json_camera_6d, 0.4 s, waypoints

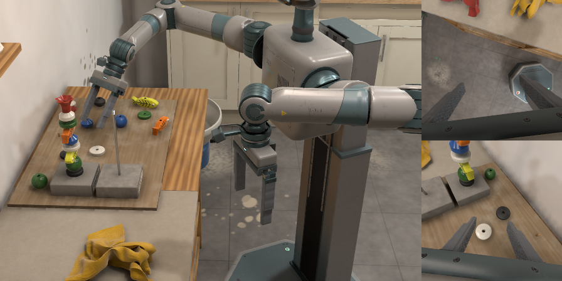R -401 -66 2069, -39 92 0, -78 -33 53, 72. L 97 142 1426, 0 85 53, -38 -49 79, 128. Base. Camera 2018, 0 -85 -52
{"right": {"position": [-0.401, -0.066, 2.069], "rotation": [-0.491, -0.208, -0.846, -0.777, -0.333, 0.534], "gripper": 0.072}, "left": {"position": [0.097, 0.142, 1.426], "rotation": [-0.924, 0.203, -0.325, -0.383, -0.485, 0.786], "gripper": 0.128}, "base": [0.000, 0.000, 0.000]}

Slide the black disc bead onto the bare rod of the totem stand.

{"right": {"position": [-0.476, -0.012, 2.083], "rotation": [-0.434, -0.072, -0.898, -0.857, -0.273, 0.436], "gripper": 0.072}, "left": {"position": [0.097, 0.142, 1.426], "rotation": [-0.924, 0.203, -0.325, -0.383, -0.485, 0.786], "gripper": 0.128}, "base": [0.000, 0.000, 0.000]}
